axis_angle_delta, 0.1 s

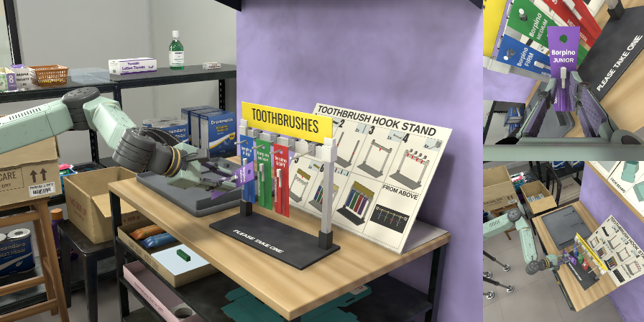R 805 -328 983, 89 11 -45, -31 -57 -76, 22. Base. Camera 304 -1253 1350, 49 82 -29, 86 -51 0

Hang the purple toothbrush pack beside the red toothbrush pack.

position: 0.0 -2.7 0.3; rotation: -0.78 -0.48 0.41 9.5; gripper: 2.0
base: 0.0 0.0 0.0
